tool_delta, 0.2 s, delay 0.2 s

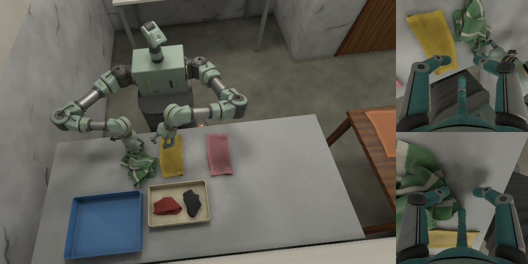R -433 1200 569, 0 100 0, 39 0 92, 51, tips 0 -36 147, 28 16 146, -28 16 147. L -235 1009 505, -42 91 -4, -82 -39 -42, 49, tips 0 33 147, 28 -16 147, -28 -16 147. Base. Camera 2029, -5 88 48, 100 5 0

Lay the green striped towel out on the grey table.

R500503487500500500499t500503499i500500500m500500500 L500500500500500500501t500500500i500500500m500500500 B500500500
